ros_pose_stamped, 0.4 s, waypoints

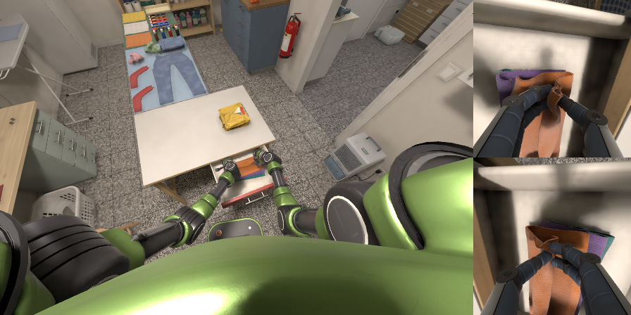R 535 -216 771, 17 7 -98, -92 -36 -19, 0, tips 0 -9 144, 12 4 146, -12 4 145. L 508 -21 770, 19 0 -98, 96 20 18, 0, tips 0 10 146, 12 -7 147, -12 -6 147. Base. Head -9 63. Camera 95 -11 1743, 45 -7 -89, -15 -99 0
right_pose: {position: {x: 0.5347, y: -0.2158, z: 0.7712}, orientation: {x: -0.822, y: 0.562, z: -0.051, w: 0.078}}
right_gripper: {position: 0.0000}
right_thumb: {thumb_x: 0.0000, thumb_y: -0.0088, thumb_z: 0.1441}
right_index: {index_x: 0.0115, index_y: 0.0044, index_z: 0.1462}
right_middle: {middle_x: -0.0115, middle_y: 0.0042, middle_z: 0.1448}
left_pose: {position: {x: 0.5078, y: -0.0211, z: 0.7699}, orientation: {x: 0.629, y: 0.772, z: 0.059, w: 0.072}}
left_gripper: {position: 0.0000}
left_thumb: {thumb_x: 0.0000, thumb_y: 0.0100, thumb_z: 0.1456}
left_index: {index_x: 0.0115, index_y: -0.0068, index_z: 0.1472}
left_middle: {middle_x: -0.0115, middle_y: -0.0063, middle_z: 0.1471}
base: {forward: 0.0000, left: 0.0000, turn_left: 0.000}
head: {pan: -0.152, tilt: 1.100}

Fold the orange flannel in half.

right_pose: {position: {x: 0.5309, y: -0.2170, z: 0.7612}, orientation: {x: -0.823, y: 0.567, z: 0.014, w: 0.012}}
right_thumb: {thumb_x: 0.0000, thumb_y: 0.0156, thumb_z: 0.1293}
right_index: {index_x: 0.0115, index_y: -0.0161, index_z: 0.1347}
right_middle: {middle_x: -0.0115, middle_y: -0.0125, middle_z: 0.1361}
left_pose: {position: {x: 0.5034, y: -0.0234, z: 0.7609}, orientation: {x: 0.630, y: 0.776, z: -0.013, w: 0.013}}
left_thumb: {thumb_x: 0.0000, thumb_y: -0.0194, thumb_z: 0.1283}
left_index: {index_x: 0.0115, index_y: 0.0163, index_z: 0.1346}
left_middle: {middle_x: -0.0115, middle_y: 0.0165, middle_z: 0.1344}
base: {forward: 0.0000, left: -0.0001, turn_left: 0.000}
